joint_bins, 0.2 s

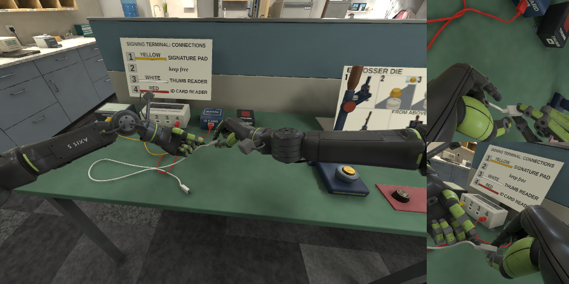R joints 105 36 -112 111 -164 24 -71, 525 36 116, 23 57 -79, 76 40 52, 0, tips 16 36 124, 16 57 125, 6 45 65, -10 42 58, -22 41 53. L joints 78 54 -77 101 -71 46 -76, 520 86 111, -5 -99 -13, -56 -8 82, 16, tips 15 -26 124, 15 -69 126, 6 -44 74, -10 -40 66, -22 -39 59. Torso joints 273. Base. Head 5 39. Camera 108 9 453, 77 7 -63, 9 -100 0

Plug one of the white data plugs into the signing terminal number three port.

128 128 128 128 128 128 128 0 128 128 128 128 128 128 128 128 128 128 128 128 128 128 128 127 124 126 131 120 119 137 41 128 128 128 128 128 128 128 128 128 128 128 128 128 128 128 128 128 128 128 128 128
